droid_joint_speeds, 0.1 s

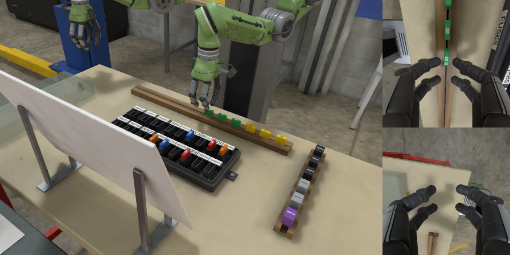R joints 37 -11 67 60 114 155 -113, 415 -451 117, 0 0 -100, -99 -17 0, 32, tips 18 -24 146, 18 24 146, -18 24 146, -18 -24 146. L joints -17 -26 68 66 126 140 -37, 434 90 62, 0 0 -100, 100 0 0, 18, tips 18 17 146, 18 -17 146, -18 -17 147, -18 17 146. Torso joints 775. Base. Camera 1112 459 530, -69 -42 -59, -54 84 4

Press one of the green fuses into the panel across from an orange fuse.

[0.00, 0.01, 0.00, -0.01, 0.00, 0.00, 0.00, 0.74, 0.000, 0.000, 0.000, 0.000, 0.000, 0.000, 0.000, 0.000, 0.000, 0.000, 0.000, 0.000, 0.01, 0.09, -0.26, 0.05, 0.17, -0.23, 0.16, 0.86, 0.000, 0.000, 0.000, 0.000, 0.000, 0.000, 0.000, 0.000, 0.000, 0.000, 0.000, 0.000, -0.001, 0.000, 0.000, 0.00]
